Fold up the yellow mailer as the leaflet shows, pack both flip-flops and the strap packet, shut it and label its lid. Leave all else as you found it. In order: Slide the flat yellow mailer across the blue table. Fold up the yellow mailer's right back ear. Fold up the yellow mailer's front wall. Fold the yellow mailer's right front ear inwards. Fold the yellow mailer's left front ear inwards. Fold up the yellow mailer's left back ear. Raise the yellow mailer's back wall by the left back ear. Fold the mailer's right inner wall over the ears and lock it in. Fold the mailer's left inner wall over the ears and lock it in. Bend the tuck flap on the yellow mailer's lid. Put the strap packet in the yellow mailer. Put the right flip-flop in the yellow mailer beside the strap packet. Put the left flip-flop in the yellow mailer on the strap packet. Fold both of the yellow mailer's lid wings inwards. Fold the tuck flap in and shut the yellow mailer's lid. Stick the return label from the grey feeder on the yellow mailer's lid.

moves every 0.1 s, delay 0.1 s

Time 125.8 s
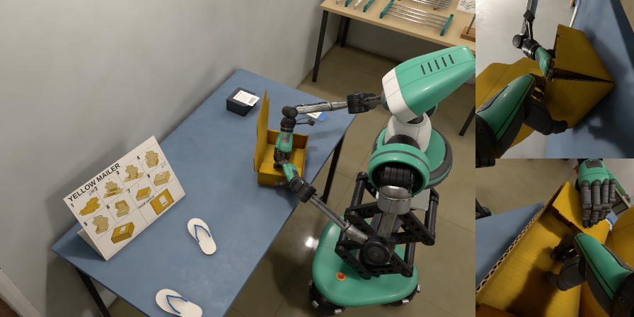C548 R557866577499600500479499402029t514526624i521568625m504571625r487572622l473574609e638821622 L546854540439568540481536409067t515490625i517405624m503411625r488422622l473421609e630841446

L494525497
L494526498
L494526498493498499500
hold
L493525498
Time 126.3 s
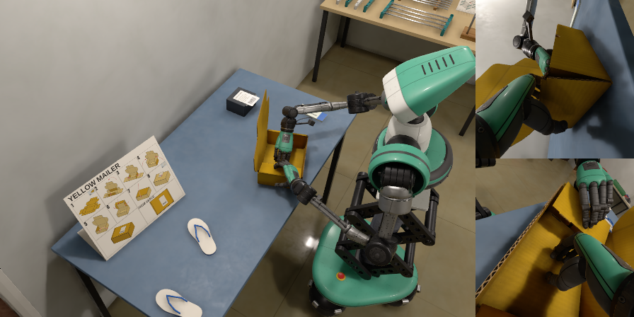C548 R557866576498600500479499402030t514525624i521568625m504571625r487572622l473574609e638821622 L546855540437566541481538409069t515490625i516403623m501409625r488422622l473421609e631841445

hold
hold
hold
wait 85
L493514500494501492500
L493504502497503487500e486502508
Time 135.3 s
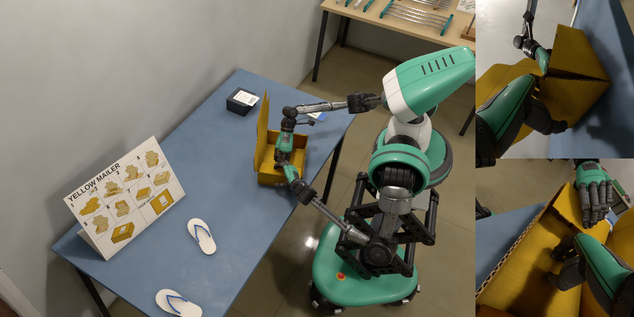C548 R557866576498600500479499402030t514525624i521568625m504571625r487572622l473574609e638821622 L546855540438567542480538410068t515490625i516403623m501410625r488422622l473421609e630841445

L493495504500504486500e483502509
L495489503502504487500e483501507
Re501500501 L496491503503505486500m500502500
L496496504504506486500t500498500i500508500m500503500r500503500l500502500
L496499504504507486500t501494500i500504500
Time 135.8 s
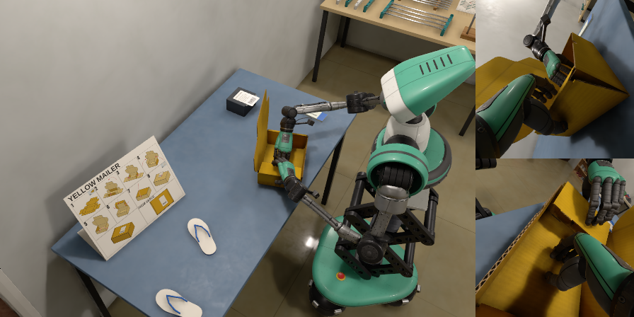C548 R556866576499600500480499402030t515525624i521568625m504571625r487572622l473574609e638821623 L545850542463577552483549414058t515493625i521420626m504420625r488423622l473421609e621842448

L497500505503507486500t501492500
L498503506497506489500i500503500m500502500r500502500l500502500
L498507506489504493500t501495500m500502500r500502500l500503500
L499509506485502498500t501498499r500502500
L500510506486501501500t501500499
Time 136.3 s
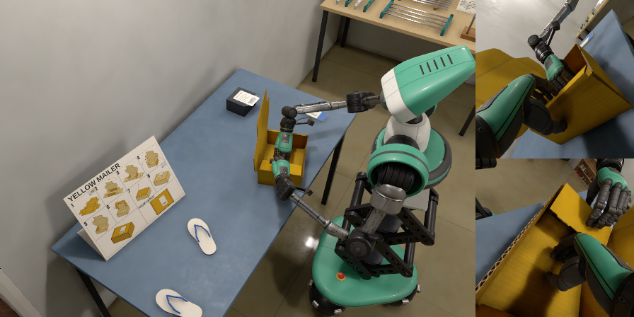C548 R557866576499600500480499402030t515525624i521568625m504571625r487572622l473574609e638821623 L545852544480587545483543411051t514489625i521423626m504423625r488427622l473425609e610839450

L500510505487500502500t501501500
L499508504489500502500t501501500i500500499m500499500
L499505502493500501500
L498504501t501501500i500499500
Lt500501500
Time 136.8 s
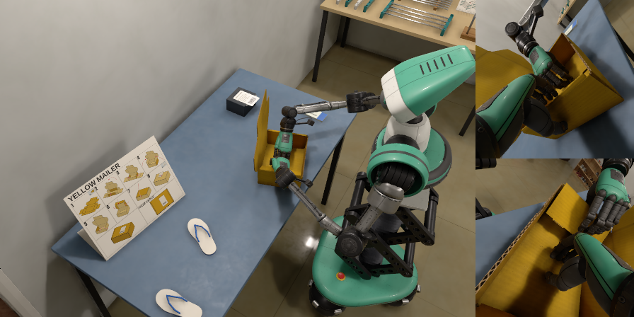C548 R557866576499600500480499402030t515525624i521568625m504571625r487572622l473574609e638821623 L546855545478592531482528406054t515491624i520423625m504422625r488427622l473426609e606838451

hold
L499501501500500501500t500498500i500502500m500501500
L498502500501499502500t500493500i500504500m500502500
L497502498501499504500t500491500i500506500m500503500r500501500l500501500
L497502497501499505500m500503500r500503500l500503500
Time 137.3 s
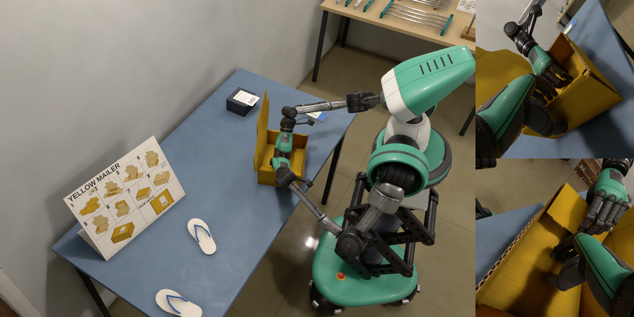C548 R557866576499600500480499402030t515525624i521568625m504571625r487572622l473574609e638821623 L545855545476592532482528406052t515490624i521423625m504424625r488427622l473426609e607838450

L498503497502498506500t500492500i500507500m500504500r500504500l500504500
L498503498502498506500t500491499i500508499m500504500r500504500
L498503497502498505500t499490499i500509499m500504500r500503500l500503500
L498503497502498505500t499490499i500511498m500504500r500503500l500503500
L499503497501498505500t499489499i500512498m500505499r500503500l500504500
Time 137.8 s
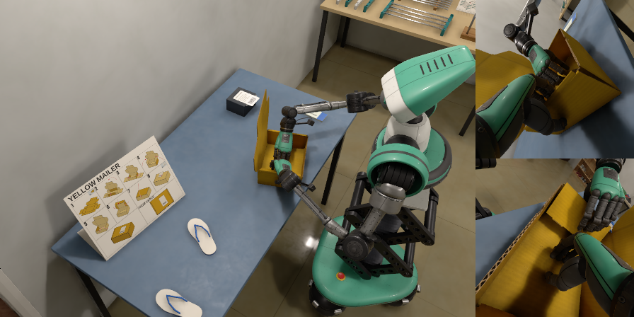C548 R557866576499600499480499402030t515525624i521568625m504571625r487572622l473574609e638821623 L545856543465587534482529406040t516483624i521427626m504429625r488433622l473430609e612839447

L499503497501498506500t499489499i500512498m500505499r500504500l500504500
L499503497502498508500t500489498i500511498m500505499r500504500l500504500
L499503497503498508500t500488498i499511498m500505500r500504500l500504500
L499503497502498508500t500491498m500504500r500504500l499504500
L499503497502497508500t500489498i499511497m500505499r500504499
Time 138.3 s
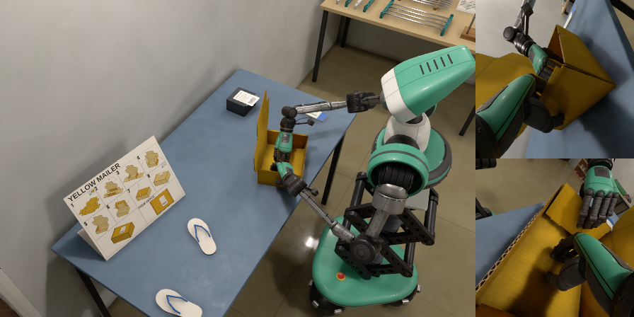C548 R557866576499600499480499402030t515525624i521568625m504571625r487572622l473574609e638821623 L545857541453581535482530407024t516474623i521435625m504435625r488437622l473437609e619839444

L499503496502497508500t501488497i500512496m500506498r500505498l500501500
L499504495502497508500t501486497i500515496m500508498r501506498l500502500
L498504495502497508500t501485496i499516495m500509497l500503500e516501497
L498505495502498505500t501485496i499517495m500510497r501507497l500502500e512501499
L498507496501499502500t502485495m500510496r500508497l501503499
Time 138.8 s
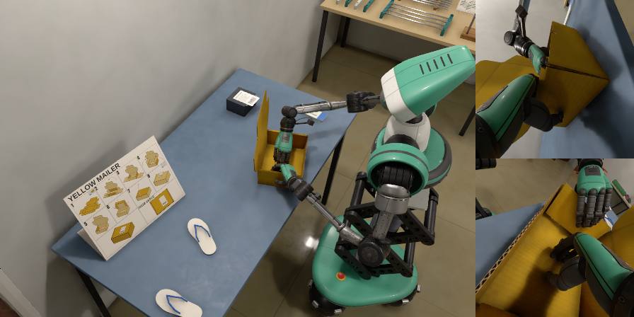C548 R556866577499600499480499402029t515526624i521569625m504571625r487572622l473574609e638821623 L545857541440572536481531407018t515470623i521437625m504437625r488437623l471438610e626840443

L497508497t502484495l502504499
L498509497500499500500t503484495i499515494
L498511497500499500500
L498512497500499500500t504481494i499516494m501511495r501508497
hold
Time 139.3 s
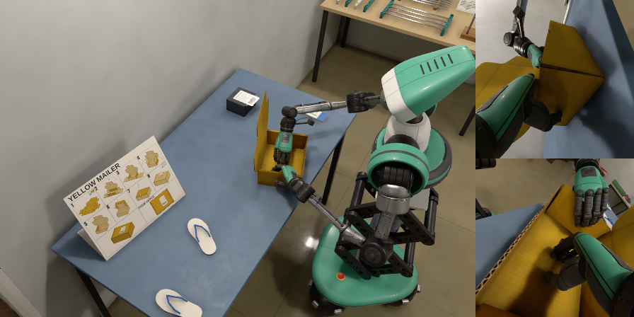C548 R557866576499600499480499402029t514526624i521569625m504571625r487572622l473574609e638821623 L545858540438570536481531407012t513467622i522442624m504439625r487438622l471436610e627839442

Lt505478492m501509497r501506498l502505499
hold
hold
hold
hold
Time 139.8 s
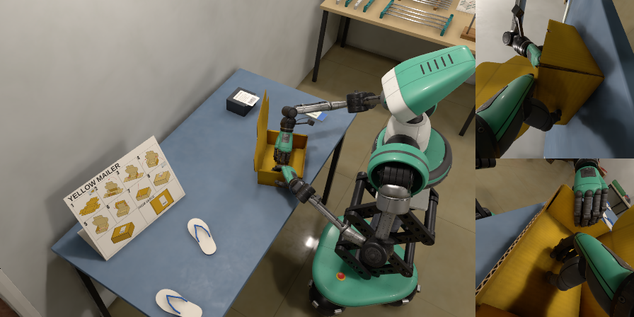C548 R557866576499600499480499402029t514526624i521569625m504571625r487572622l473574609e638821623 L545858540438570535482531407009t513466622i522443624m505440625r487438622l472435610e627840443

L498512498t504484494i499510496m500506497r501504498l501504499
L498514498t501494498i499503499m500502499r500502500l500501500
L499517499498500500500t500500501i500501500m500501500r500501500l500501500
L499518499495501500500t501500500i500501500m500501500r500501500l500501500
L498520500492501501500t501499500
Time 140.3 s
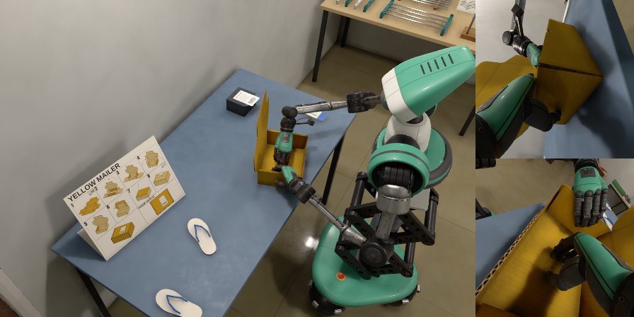C548 R557866576499600499480499402029t514526624i521569625m504571625r487572622l473574609e638821623 L545859540438571533483529406012t512467622i522442625m504439626r487437623l471434610e627840443

L498519500491501502500
L498519500491501503500
L498517501492501504500
L498517501492501505500
R500512502 L498518502493501505500
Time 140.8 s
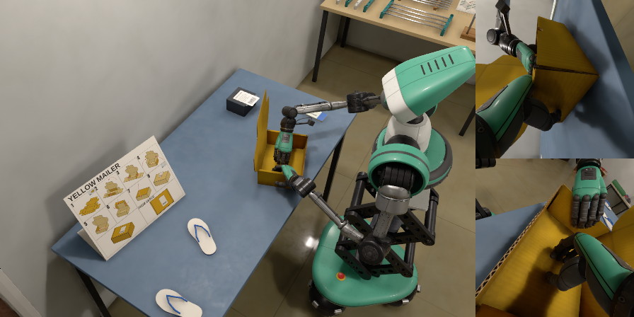C548 R557866576499600499480499402030t514525624i521568625m504571625r487572622l473574609e638821623 L545860539438575523482516403010t513466622i522442625m504440625r487438623l471435610e624841446

L498517501495500504500i500502499
hold
hold
Lt503506503i499497501m500503500r500505499l501507499
Lm500505500r500507499l501509499
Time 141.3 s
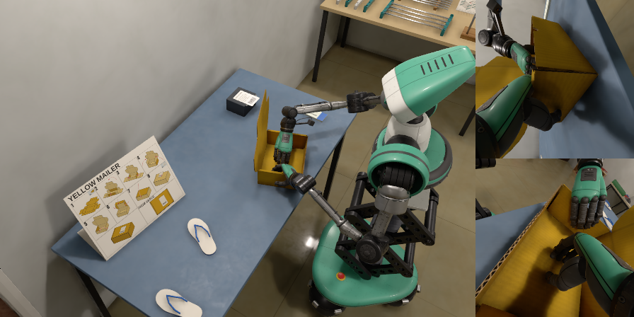C548 R557866576499600499480499402029t514525624i521568625m504571625r487572622l473574609e638821623 L545860540438576520481511402011t513468623i522442624m504441625r487439622l471437610e623841447

Lt502505502m500502500r500507499l501508499
L497516500t501489497i500504498m500502498r501503499l501502499
Lt502477492i499511496m500504497r501504498l501502499
Lt503471488i499514495m500507497r501505498l501502499
Lm500506497r501505498l501502500
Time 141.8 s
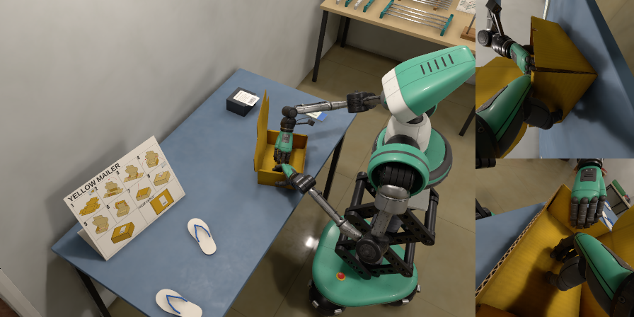C548 R557866576499600499480499402029t514526624i521569625m504571625r487572622l473574609e638821623 L545861540438576520481510402007t515466623i520445623m504444625r487443622l472442609e623841447

Lt503473489i500511496m500507497
Li500512496m501508497
Lr500504498l501503499
Li499512495
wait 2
L497516499500500503500t501486495i499506498m500504498r500502499l500501500
L497517499501500503500t500499500i500500501m500500501r501500500l500499500
L497517499502500503500t500501500i500499500m500499500r500499500
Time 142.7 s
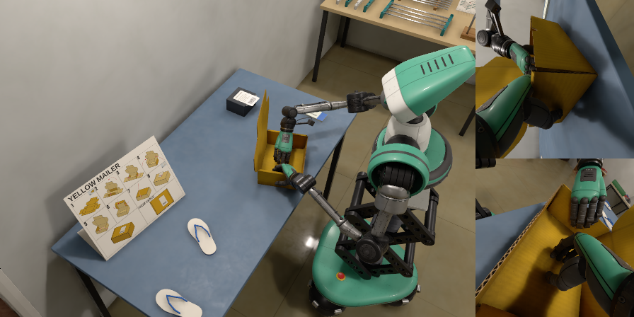C548 R557866576499600499480499402029t514526624i521569625m504571625r487572622l473574609e638821623 L545861540438576520481511402006t515466623i521445624m505444625r487443622l472442610e623841447

L497518499502500503500t500501500i500498500m500498500r500498500l500498500
Li500499499
hold
hold
hold
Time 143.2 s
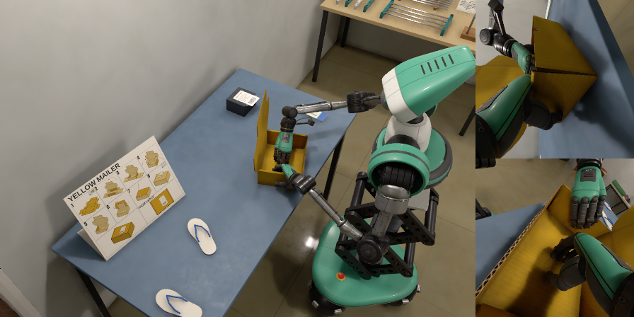C548 R557866576499600499480499402029t514526624i521569625m504571625r487572622l473574609e638821623 L545861540438576521483513402011t515469624i521444624m505442625r487441622l472440610e624841447

R500504502 Lt501506500i500493501m500492500r500492500l500493500
R500496503 L497516499501501504500t501508500i500491501m500491500r500491500l501490500
R499488503i500502500 L497512498t500506500i500492501l501493500
R498482502t501498500 L497507498t500501501i500495501m499497500l500496499
R498480501i500501500 L497502498502501505500
R498482501 L497498498t500498500l500499500
